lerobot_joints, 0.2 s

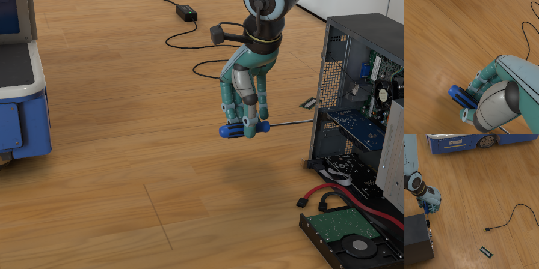R joints -70 87 21 49 31 33 -143, 441 614 96, 33 5 -94, -94 -8 -33, 18, tips 19 38 148, 25 75 149, 5 74 149, -16 71 145, -33 71 130. Camera 1283 236 573, -83 29 -47, 32 95 3
{"j1.pos": -70.0, "j2.pos": 87.3, "j3.pos": 20.7, "j4.pos": 49.2, "j5.pos": 31.2, "j6.pos": 33.3, "j7.pos": -143.1, "grip.pos": 16, "thumb_x.pos": 18.6, "thumb_y.pos": 38.0, "thumb_z.pos": 148.0, "index_x.pos": 25.4, "index_y.pos": 74.9, "index_z.pos": 149.3, "middle_x.pos": 4.8, "middle_y.pos": 73.7, "middle_z.pos": 149.4, "ring_x.pos": -15.6, "ring_y.pos": 71.0, "ring_z.pos": 144.5, "little_x.pos": -32.6, "little_y.pos": 71.2, "little_z.pos": 129.9}

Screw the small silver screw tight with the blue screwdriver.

{"j1.pos": -69.9, "j2.pos": 86.7, "j3.pos": 21.3, "j4.pos": 49.7, "j5.pos": 31.8, "j6.pos": 32.7, "j7.pos": -143.9, "grip.pos": 3, "thumb_x.pos": 17.9, "thumb_y.pos": 52.0, "thumb_z.pos": 144.0, "index_x.pos": 24.9, "index_y.pos": 67.7, "index_z.pos": 147.4, "middle_x.pos": 4.4, "middle_y.pos": 68.5, "middle_z.pos": 147.5, "ring_x.pos": -15.4, "ring_y.pos": 69.4, "ring_z.pos": 143.9, "little_x.pos": -32.5, "little_y.pos": 71.2, "little_z.pos": 129.9}
